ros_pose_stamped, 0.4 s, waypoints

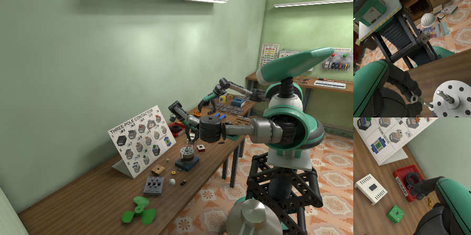R 493 -170 1008, 1 0 -100, 94 34 0, 88, tips 15 -5 125, 24 98 125, 7 98 126, -10 40 66, -21 39 59. L 486 132 947, 1 -1 -100, 99 15 1, 6, tips 15 -36 124, 24 -57 125, 6 -56 126, -10 -43 57, -22 -42 51. Base. Camera 112 1028 1578, 42 -79 -44, -89 -45 -4
right_pose: {position: {x: 0.4929, y: -0.1698, z: 1.0077}, orientation: {x: 0.574, y: 0.819, z: 0.001, w: 0.003}}
right_gripper: {position: 0.0879}
right_thumb: {thumb_x: 0.0152, thumb_y: -0.0045, thumb_z: 0.1248}
right_index: {index_x: 0.0236, index_y: 0.0985, index_z: 0.1253}
right_middle: {middle_x: 0.0067, middle_y: 0.0982, middle_z: 0.1256}
right_ring: {ring_x: -0.0097, ring_y: 0.0400, ring_z: 0.0660}
right_little: {little_x: -0.0214, little_y: 0.0392, little_z: 0.0594}
left_pose: {position: {x: 0.4859, y: 0.1319, z: 0.9467}, orientation: {x: 0.653, y: 0.757, z: -0.001, w: 0.005}}
left_gripper: {position: 0.0059}
left_thumb: {thumb_x: 0.0152, thumb_y: -0.0356, thumb_z: 0.1245}
left_index: {index_x: 0.0239, index_y: -0.0567, index_z: 0.1254}
left_middle: {middle_x: 0.0061, middle_y: -0.0562, middle_z: 0.1256}
left_ring: {ring_x: -0.0105, ring_y: -0.0426, ring_z: 0.0566}
left_little: {little_x: -0.0220, little_y: -0.0420, little_z: 0.0514}
base: {forward: 0.0000, left: 0.0000, turn_left: 0.000}

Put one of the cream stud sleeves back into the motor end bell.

right_pose: {position: {x: 0.4931, y: -0.1698, z: 1.0077}, orientation: {x: 0.574, y: 0.819, z: 0.001, w: 0.003}}
right_gripper: {position: 0.0882}
right_thumb: {thumb_x: 0.0148, thumb_y: -0.0054, thumb_z: 0.1249}
right_middle: {middle_x: 0.0067, middle_y: 0.0980, middle_z: 0.1256}
right_ring: {ring_x: -0.0098, ring_y: 0.0401, ring_z: 0.0662}
right_little: {little_x: -0.0209, little_y: 0.0395, little_z: 0.0586}
left_pose: {position: {x: 0.4873, y: 0.1321, z: 0.9427}, orientation: {x: 0.653, y: 0.757, z: -0.010, w: -0.001}}
left_gripper: {position: 0.0000}
left_thumb: {thumb_x: 0.0152, thumb_y: -0.0428, thumb_z: 0.1224}
left_index: {index_x: 0.0228, index_y: -0.0519, index_z: 0.1238}
left_middle: {middle_x: 0.0061, middle_y: -0.0533, middle_z: 0.1247}
left_ring: {ring_x: -0.0105, ring_y: -0.0426, ring_z: 0.0576}
left_little: {little_x: -0.0210, little_y: -0.0410, little_z: 0.0524}
base: {forward: 0.0000, left: -0.0001, turn_left: 0.000}
